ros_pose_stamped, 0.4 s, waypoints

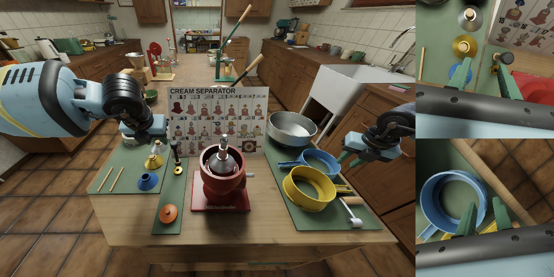R 523 -503 891, 15 -10 -98, -50 -86 1, 28. L 551 172 970, 38 1 -92, 2 -100 0, 46. Base. Head 0 42. Camera 208 0 1288, 74 0 -67, 0 -100 0
right_pose: {position: {x: 0.5225, y: -0.5026, z: 0.8907}, orientation: {x: 0.962, y: -0.259, z: 0.087, w: 0.027}}
right_gripper: {position: 0.0283}
left_pose: {position: {x: 0.5508, y: 0.1720, z: 0.9696}, orientation: {x: -0.981, y: -0.007, z: -0.194, w: 0.004}}
left_gripper: {position: 0.0461}
base: {forward: 0.0000, left: 0.0000, turn_left: 0.000}
head: {pan: -0.001, tilt: 0.731}

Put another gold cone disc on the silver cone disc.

right_pose: {position: {x: 0.5225, y: -0.5027, z: 0.8906}, orientation: {x: 0.961, y: -0.260, z: 0.086, w: 0.027}}
left_pose: {position: {x: 0.5746, y: 0.2287, z: 0.8856}, orientation: {x: -0.981, y: -0.008, z: -0.195, w: 0.004}}
base: {forward: -0.0001, left: 0.0000, turn_left: 0.000}
